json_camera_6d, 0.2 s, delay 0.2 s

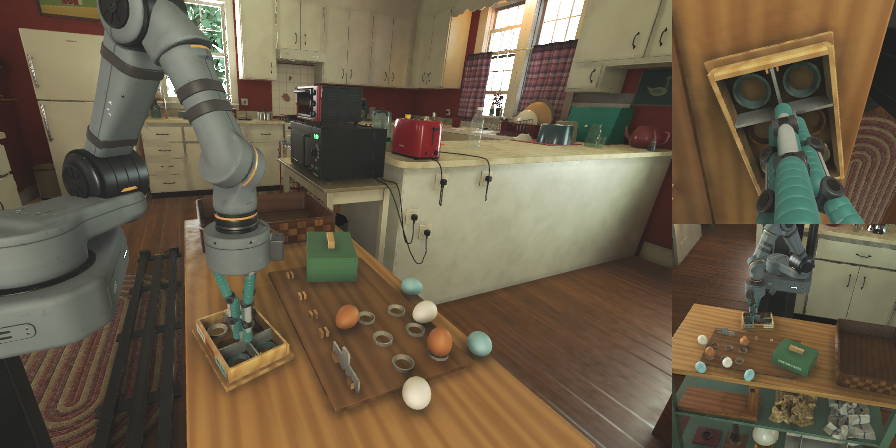R -161 190 584, -4 94 35, -37 31 -88, 7. Base. Camera 434, 4 -94 -35
{"arm": {"position": [-0.161, 0.190, 0.584], "rotation": [0.930, 0.161, -0.331, -0.366, 0.312, -0.877], "gripper": 0.007}, "base": [0.000, 0.000, 0.000]}

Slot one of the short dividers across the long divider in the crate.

{"arm": {"position": [-0.161, 0.191, 0.584], "rotation": [0.930, 0.159, -0.330, -0.365, 0.312, -0.877], "gripper": 0.020}, "base": [0.000, 0.000, 0.000]}
